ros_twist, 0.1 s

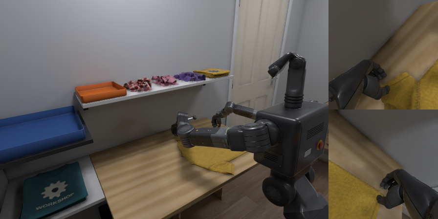R 634 -219 810, 0 0 -100, 100 0 0, 25, tips 15 27 125, 21 67 125, 4 67 125, -13 68 122, -27 70 109. L 693 114 810, 0 -1 -100, -97 26 0, 26, tips 15 -27 124, 21 -68 126, 4 -67 125, -13 -68 122, -27 -70 109. Base. Camera -326 833 1493, 81 -47 -35, -52 -85 -5

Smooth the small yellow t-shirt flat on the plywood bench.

right_twist: {linear: {x: -0.001, y: -0.004, z: -0.014}, angular: {x: 0.00, y: 0.00, z: 0.00}}
right_gripper: {position: 0.025}
right_thumb: {thumb_x: 0.000, thumb_y: 0.000, thumb_z: 0.000}
right_index: {index_x: 0.000, index_y: 0.000, index_z: 0.000}
right_middle: {middle_x: 0.000, middle_y: 0.000, middle_z: 0.000}
right_ring: {ring_x: 0.000, ring_y: 0.000, ring_z: 0.000}
right_little: {little_x: 0.000, little_y: 0.000, little_z: 0.000}
left_twist: {linear: {x: 0.001, y: 0.007, z: -0.023}, angular: {x: 0.00, y: 0.00, z: 0.00}}
left_gripper: {position: 0.025}
left_thumb: {thumb_x: 0.000, thumb_y: 0.000, thumb_z: 0.000}
left_index: {index_x: 0.000, index_y: 0.000, index_z: 0.000}
left_middle: {middle_x: 0.000, middle_y: 0.000, middle_z: 0.000}
left_ring: {ring_x: 0.000, ring_y: 0.000, ring_z: 0.000}
left_little: {little_x: 0.000, little_y: 0.000, little_z: 0.000}
cmd_vel: {linear: {x: 0.000, y: 0.000}, angular: {z: 0.00}}
